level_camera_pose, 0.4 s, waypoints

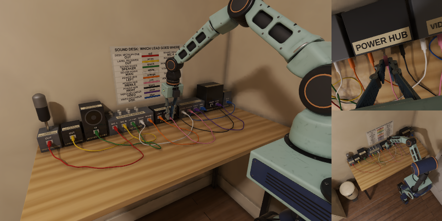R 14 378 898, -9 98 15, 88 1 47, 12. Base. Camera 437, -1 36 93, 100 2 0
R503594474491598515588501547012 B500500500

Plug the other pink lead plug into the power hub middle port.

R502595479491598515588501547000
